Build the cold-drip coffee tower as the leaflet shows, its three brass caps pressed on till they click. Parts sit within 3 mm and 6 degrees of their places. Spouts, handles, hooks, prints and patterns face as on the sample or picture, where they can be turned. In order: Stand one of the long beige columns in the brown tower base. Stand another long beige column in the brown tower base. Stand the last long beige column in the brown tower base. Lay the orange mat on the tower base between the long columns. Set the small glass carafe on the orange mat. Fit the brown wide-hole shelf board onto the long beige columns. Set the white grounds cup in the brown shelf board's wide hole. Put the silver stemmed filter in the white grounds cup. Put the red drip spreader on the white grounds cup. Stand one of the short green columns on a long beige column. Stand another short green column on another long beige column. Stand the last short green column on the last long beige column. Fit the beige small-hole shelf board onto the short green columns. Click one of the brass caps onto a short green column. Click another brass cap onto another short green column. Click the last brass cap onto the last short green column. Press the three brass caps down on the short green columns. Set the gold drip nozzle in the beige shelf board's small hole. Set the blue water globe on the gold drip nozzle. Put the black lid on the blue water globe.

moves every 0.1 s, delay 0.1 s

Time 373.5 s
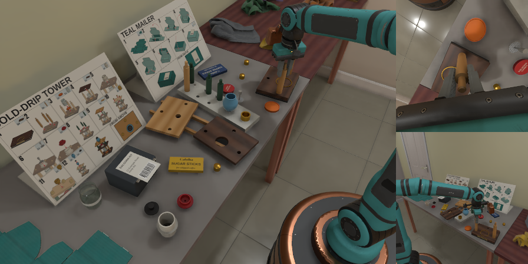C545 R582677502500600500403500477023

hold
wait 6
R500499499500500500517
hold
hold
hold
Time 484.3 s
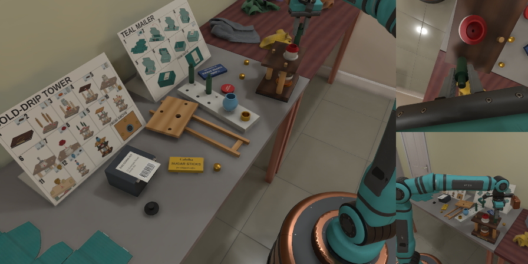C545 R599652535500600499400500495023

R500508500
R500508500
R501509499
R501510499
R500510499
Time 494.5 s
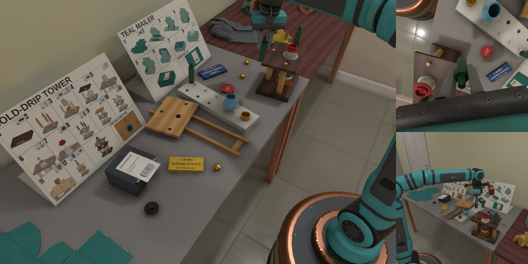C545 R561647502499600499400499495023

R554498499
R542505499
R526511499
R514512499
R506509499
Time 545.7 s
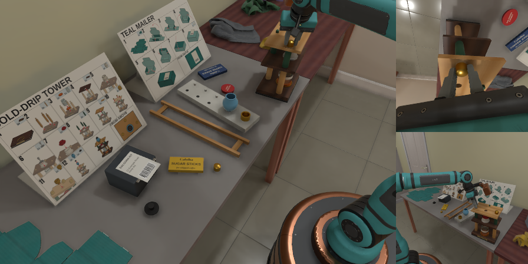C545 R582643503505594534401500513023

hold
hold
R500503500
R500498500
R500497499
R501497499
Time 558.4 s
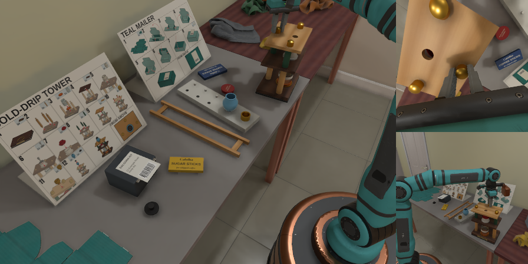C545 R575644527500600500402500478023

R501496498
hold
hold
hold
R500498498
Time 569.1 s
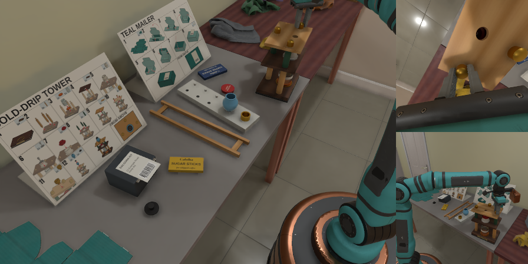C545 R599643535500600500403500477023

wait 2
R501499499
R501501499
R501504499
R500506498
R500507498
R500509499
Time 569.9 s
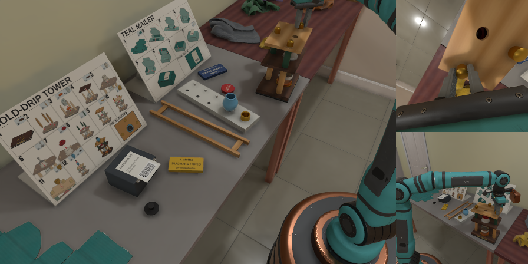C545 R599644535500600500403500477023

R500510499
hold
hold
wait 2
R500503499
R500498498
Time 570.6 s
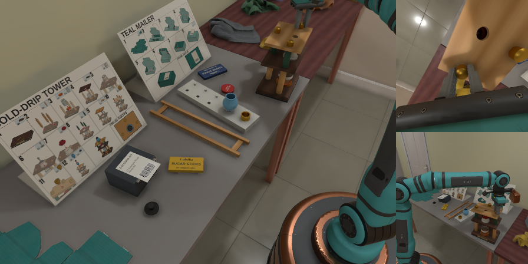C545 R599644535500600500403500477023

R500496498
hold
hold
hold
hold
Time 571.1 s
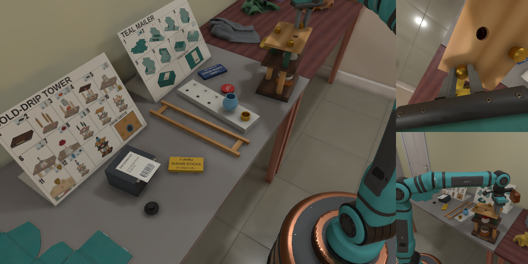C545 R599644535500600500403500477023

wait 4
R500497499
hold
hold
hold
R501496499
hold
hold
R500498498
R500500498500500500517
hold
hold
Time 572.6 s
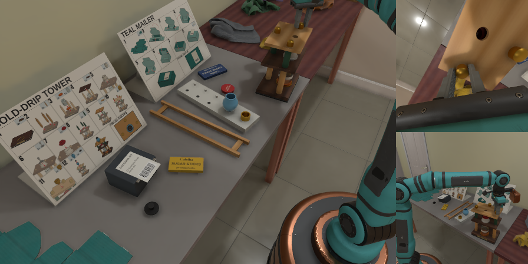C545 R599644535500600500403500477040

hold
R500498499
R500494499
R500488499
R500482498
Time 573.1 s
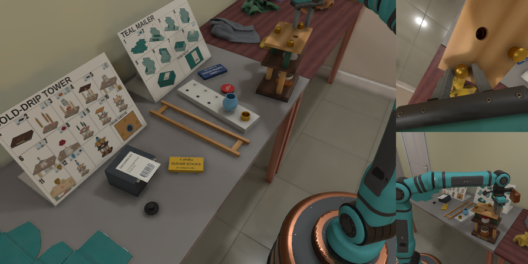C545 R599643535500600500403500477040

R499477496
R495473488
R490470478
R482470462
R476474449
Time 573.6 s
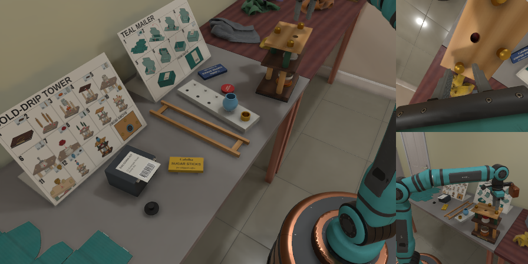C545 R597634532500600500403500477040

R471485441
R470496438
R472511442
R476522449
R483527464
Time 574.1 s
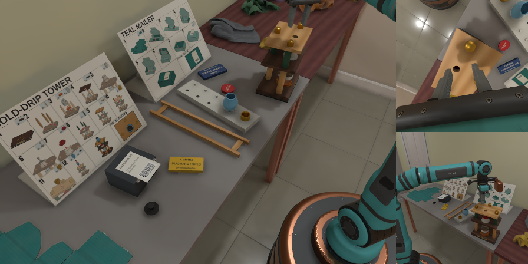C545 R586631509500600500403500477040

R490527478500501501500
R496523489
R499518495
R500511498
hold
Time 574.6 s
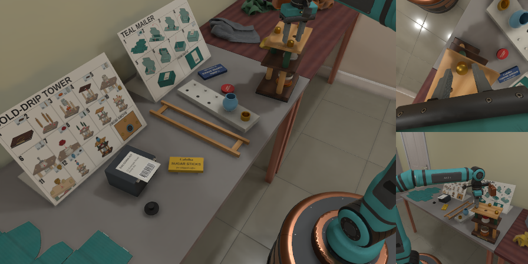C545 R582641502500600500402500478040

R500501499
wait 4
R500500499
hold
hold
hold
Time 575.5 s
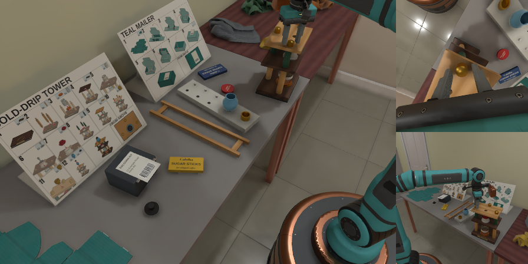C545 R582642502500600500402500478040

hold
R501501499500499500500
R502502498500499499460
R501502498
R501501498
hold
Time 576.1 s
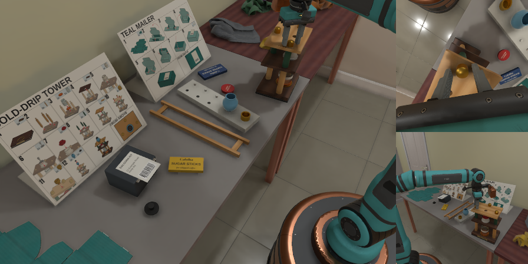C545 R582643502500600500403500477040

hold
hold
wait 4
R500497499
R500496499
hold
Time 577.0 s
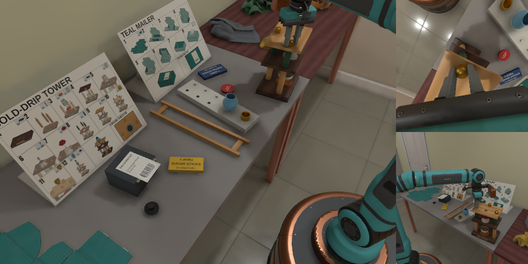C545 R582643502501600500403500477023

hold
hold
R500499499
R500501499501500501517
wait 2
R501499499500500500500
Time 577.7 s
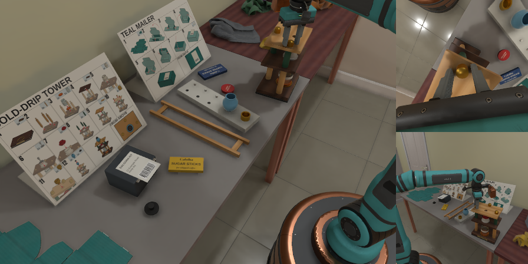C545 R582643502500600500403500477040

R501498499
R501493499
R500487499
R499478501503503501500
R499473504506506501540
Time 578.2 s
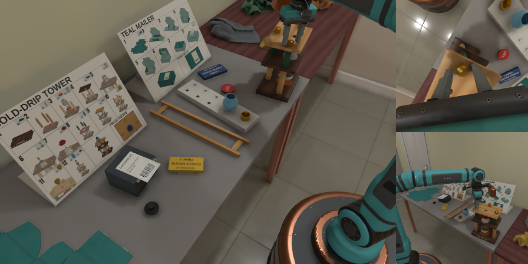C545 R582641502500600500403500477040

R498475510510511502540
R497481516514515502539
R497489520516517502500
R497493522517518501500
R497496523518518500500
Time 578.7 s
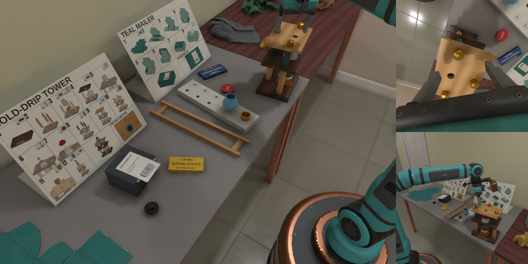C545 R581634508499599516400500495090

R497497523518518499500
R497497523518518499500
R498498523518518498500
R498499522518518497500
R499501522517518496500
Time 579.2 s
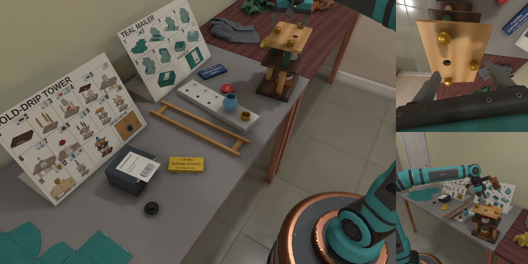C545 R580633519510591540403500523090

R500504520517518495500
R500507517516517494500
R501511511513514495500
R500512507510510496500
R501510503
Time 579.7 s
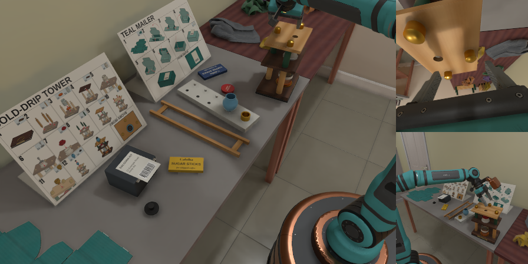C545 R580637525526580554410500544090

hold
hold
hold
hold
R500503498
R500507498
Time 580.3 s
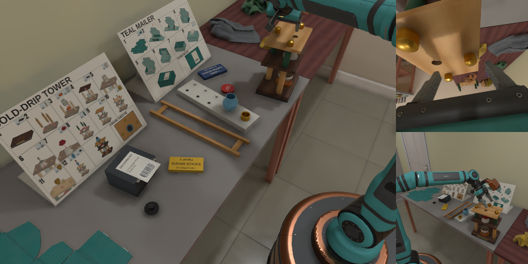C545 R580638526528579555411500545090

R500512498500501500500
R500515498
R500513499
R501510499
hold
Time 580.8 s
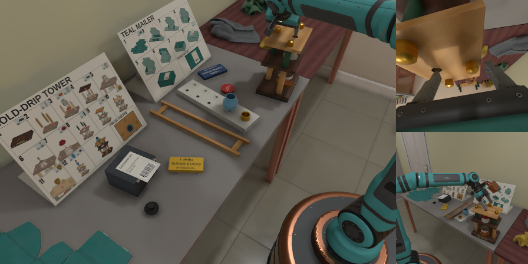C545 R580643526528579555411500546090

hold
hold
R500499498500500500460
R500499498500500500460
R500499499500500500460
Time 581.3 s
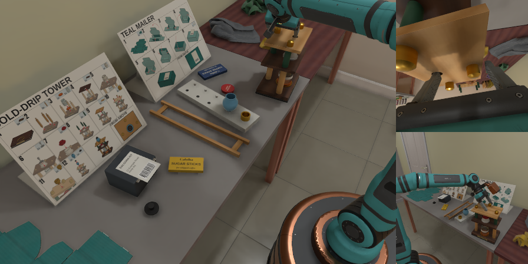C545 R580645526528579555411500546081

R500500499500500500490
R500501499500500501490
R500500499500500501490
hold
hold
hold
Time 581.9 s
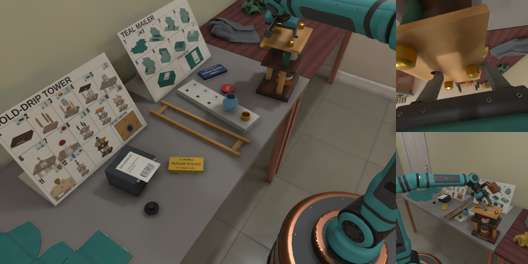C545 R580644526529579554411501546079

hold
R501497499
R501495499
R501494498
hold
R500496498
hold
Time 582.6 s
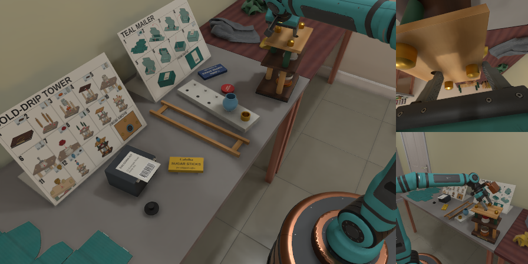C545 R580644526528579554411500546079

hold
R500496499500500499500
R500494500500499498500
R499493500
R499494500500499498500
R500495500500499498500
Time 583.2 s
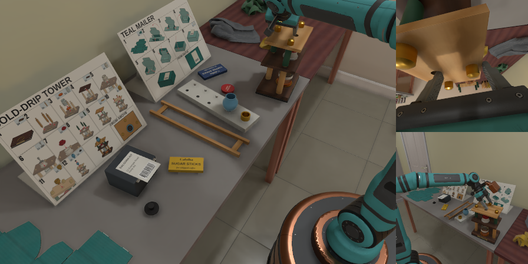C545 R580643526529579554411501545079

R500495499
hold
hold
hold
hold
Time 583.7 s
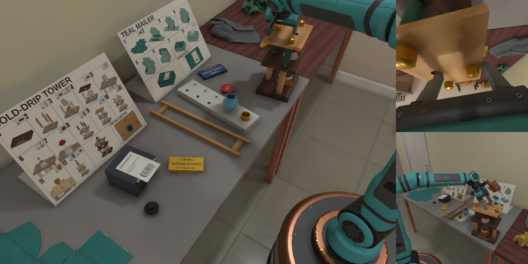C545 R580642526529579554410503544079

R500495499
R500492499
R500490499
R501489498
R501491498
hold
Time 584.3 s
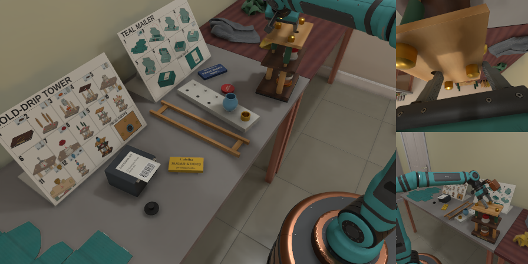C545 R580639526529579555410503544079

hold
hold
R500500499
R500501498
R500503498
R500503498
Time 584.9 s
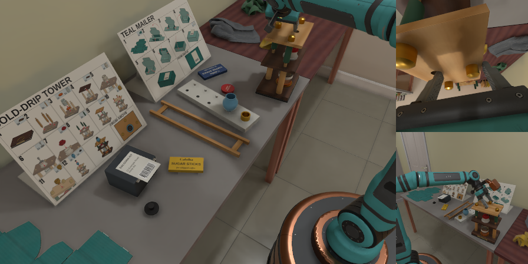C545 R580640526529579554410503544079

R500503498
R500503499
R500503499
R500502499
R501501499
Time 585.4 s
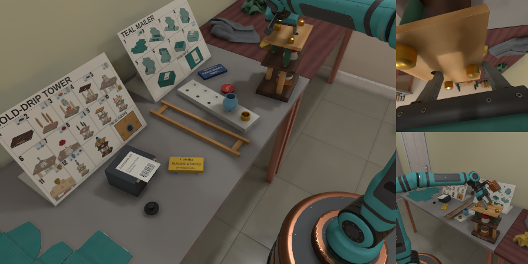C545 R580642526529579554410503544079

hold
hold
R500498498
hold
hold
hold
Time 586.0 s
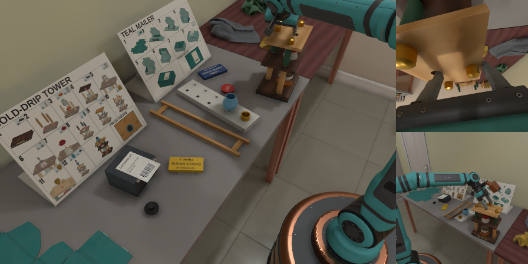C545 R580643526529579554410503544079

hold
R501500499
R501502499
R501504499
R500504498
R500503498
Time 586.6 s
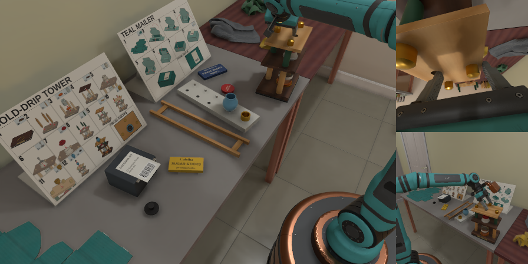C545 R580644526529579554410503544079

R500503499
R501503499
R501504500
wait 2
R500503500
R500501499
R500500499
R500501499499499500510
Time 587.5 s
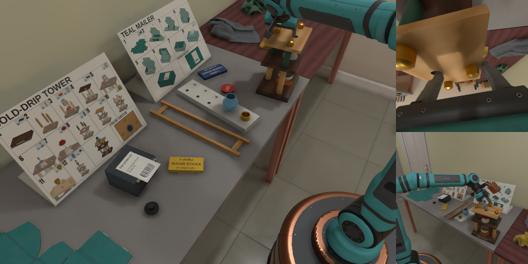C545 R580644526530578555410503545079

hold
R501500499
R501498499500500500500
R501497499
R500494499
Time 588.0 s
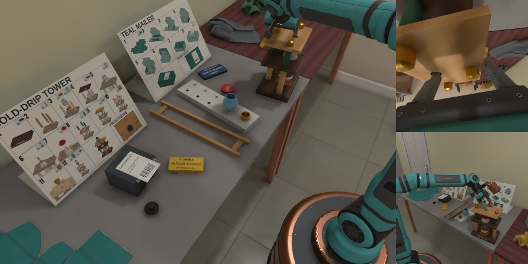C545 R580645526529579555410503544089

R500489498
R500484498
R501479498499500500500
R501477495496497502500
R500476491492495504460
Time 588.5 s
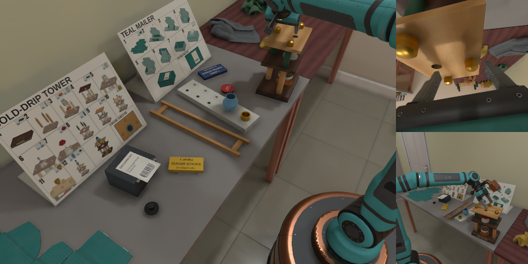C545 R580639526529579554410503543089

R501479484488492506460
R501483479484489507460
R502488475482488508460
R502491472481487508460
R502494471480487507474
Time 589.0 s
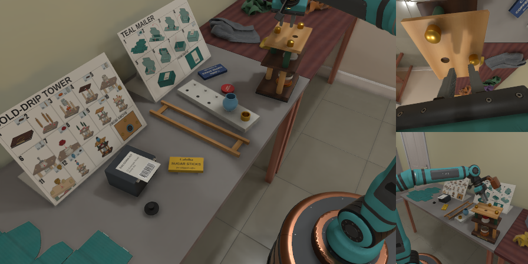C545 R580633518514591539405502530006

R503495470480487506500
R503496470480487505500
R504498470480487505500
R503504471480488504500
R503511475480488503500
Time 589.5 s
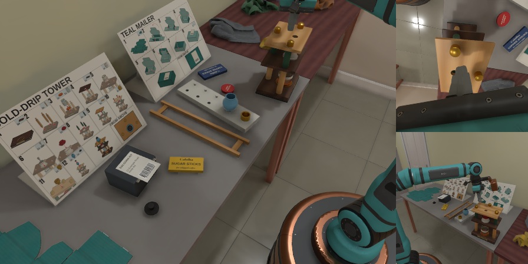C545 R581632508503599516401501513000

R502515482485491502500
R502516489
R502511494496498500500
R501506497
R500501499499500500500
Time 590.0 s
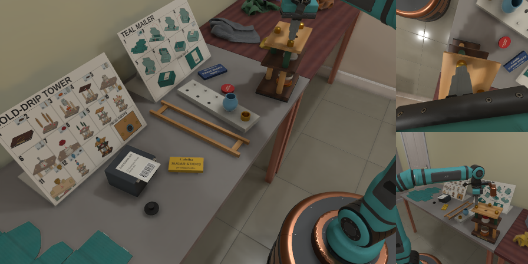C545 R582638502500600500400500504000

hold
hold
hold
R501501498
R501504498
R500506499
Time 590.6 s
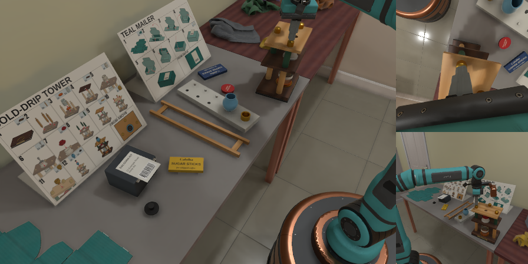C545 R582638502500600500400500504000

R500507499
R500507499
R500509499
hold
hold
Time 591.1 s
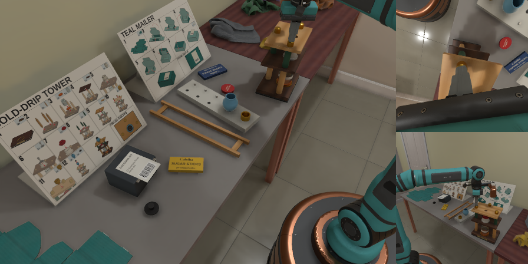C545 R582640502500600500400500504000

hold
R500506499
R500502499
R500498499
R500493501
R498490507
R496489517
R492491529
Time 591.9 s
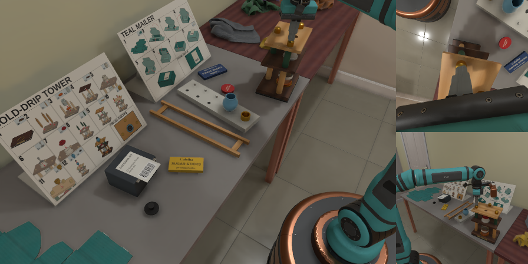C545 R581638503500600500400500504000

R488494540
R486497546
R486500547
R488503540
R491505531
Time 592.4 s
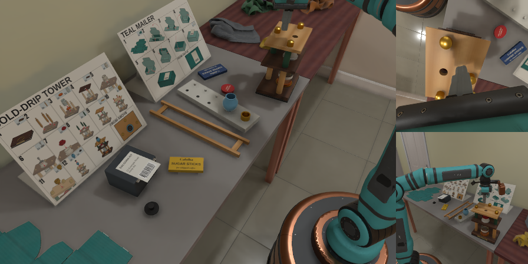C545 R577637520500600499400500504000

R495507518
R498507508
R499507502
R500506500
R500507499
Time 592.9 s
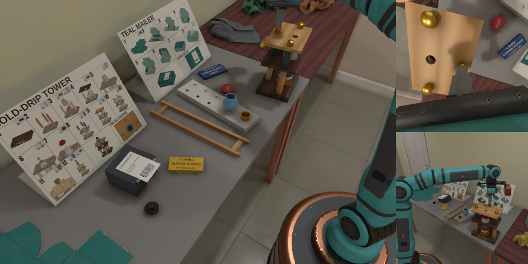C545 R575639527500600499400500504000

R500509499
hold
R500510499
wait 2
R500506499
R500503499
R500498499
R501494499
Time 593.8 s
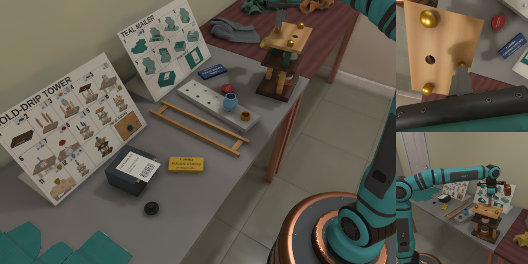C545 R575639527500600500400500504000

R502490499
R506486500500499500540
R516482503501496500500
R528482508500492500500
R543486514500487500500
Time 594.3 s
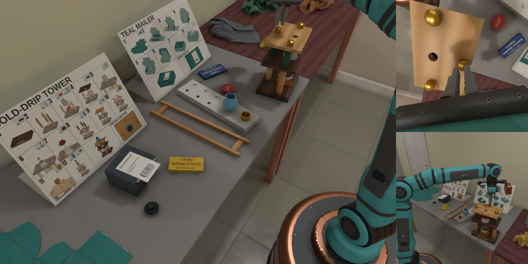C545 R576636527500600500400500502021

R552492518500484500500
R552501518500484500500
R544509515500486500500
R530516509500490500500
R517520505501494500500
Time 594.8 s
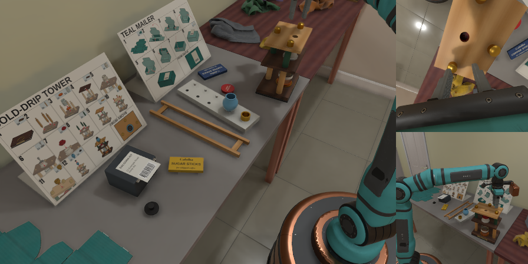C545 R596635534500600499402499481040

R508519501
R503516499
R502510499
hold
hold
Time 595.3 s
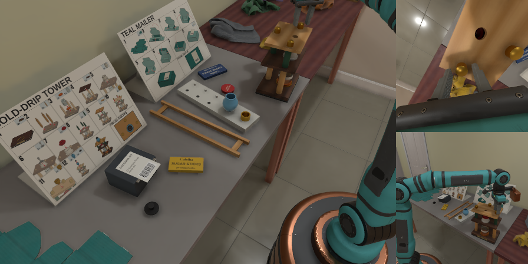C545 R599642535500600500402500478040

hold
hold
R500500499
R500502499500499499460
R500502499
R500501499
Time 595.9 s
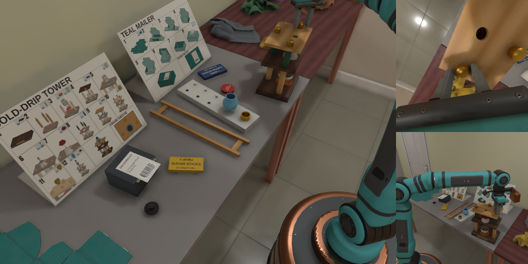C545 R599643535500600500403500477023

R500500499500500500500
R500501499
R500503499
R500505499
R500508499
R500511499
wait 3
